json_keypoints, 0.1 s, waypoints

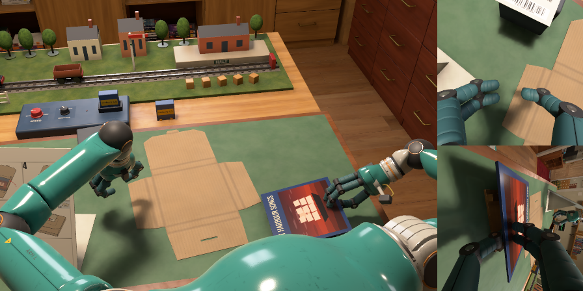R 377 -330 58, 17 80 -58, 12 57 81, 4, tips 0 -10 145, 12 11 146, -12 11 146. L 613 162 71, 35 4 -94, 28 -96 6, 31, tips 0 25 129, 12 -24 130, -12 -23 131. Base. Camera -270 212 920, 72 -26 -65, -35 -94 0
{"right": {"points": [356.9, -425.1, 128.0, 375.2, -336.4, 48.3, 378.2, -322.7, 68.0], "thumb": [0.0, -10.1, 144.7], "index": [11.5, 11.0, 146.0], "middle": [-11.5, 11.1, 146.1]}, "left": {"points": [570.8, 156.6, 183.1, 620.0, 137.2, 72.4, 605.6, 186.4, 69.3], "thumb": [0.0, 25.0, 129.5], "index": [11.5, -23.9, 130.4], "middle": [-11.5, -23.2, 130.8]}, "base": [0.0, 0.0, 0.000]}

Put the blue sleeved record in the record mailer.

{"right": {"points": [356.9, -429.2, 187.3, 376.2, -334.5, 115.5, 378.2, -324.1, 132.5], "thumb": [0.0, -3.0, 141.6], "index": [11.5, 7.3, 145.0], "middle": [-11.5, 7.4, 145.0]}, "left": {"points": [571.0, 156.7, 183.5, 620.3, 136.5, 72.9, 606.1, 186.2, 69.6], "thumb": [0.0, 24.8, 129.4], "index": [11.5, -24.4, 130.6], "middle": [-11.5, -23.2, 131.0]}, "base": [0.3, 0.3, 0.000]}
